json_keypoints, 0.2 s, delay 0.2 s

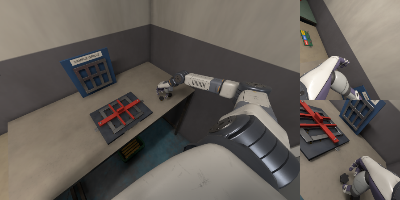R 526 -465 55, 0 0 -100, 94 35 0, 29, tips 15 16 124, 15 77 126, 6 44 74, -10 41 66, -22 39 59. L 573 182 462, 85 -51 -10, -48 -85 20, 96, tips 15 12 123, 21 -106 124, 4 -106 125, -13 -107 122, -28 -104 102. Base. Head -37 48. Camera 114 -48 645, 54 -40 -74, -60 -80 0
{"right": {"points": [526.3, -465.1, 175.0, 503.2, -474.0, 55.0, 549.5, -456.9, 55.0], "thumb": [15.0, 16.0, 124.3], "index": [15.2, 77.2, 125.6], "middle": [6.1, 43.5, 74.0], "ring": [-9.8, 40.5, 65.6], "little": [-21.7, 38.9, 59.4]}, "left": {"points": [470.1, 243.6, 474.8, 544.4, 132.9, 473.9, 600.7, 231.8, 450.9], "thumb": [15.0, 12.0, 123.1], "index": [21.1, -105.7, 124.2], "middle": [4.0, -106.2, 125.3], "ring": [-12.6, -106.9, 121.5], "little": [-28.1, -104.4, 102.2]}, "base": [0.0, 0.0, 0.000], "head": [-0.641, 0.836]}

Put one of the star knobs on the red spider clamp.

{"right": {"points": [526.2, -464.0, 170.7, 503.0, -473.2, 50.8, 549.3, -456.0, 50.7], "thumb": [14.8, 15.6, 124.0], "middle": [5.9, 43.1, 73.9], "ring": [-9.9, 40.6, 65.8], "little": [-21.5, 38.9, 59.5]}, "left": {"points": [469.8, 243.8, 474.9, 544.1, 133.2, 474.1, 600.4, 232.0, 451.0]}, "base": [0.2, 0.0, 0.000], "head": [-0.639, 0.836]}
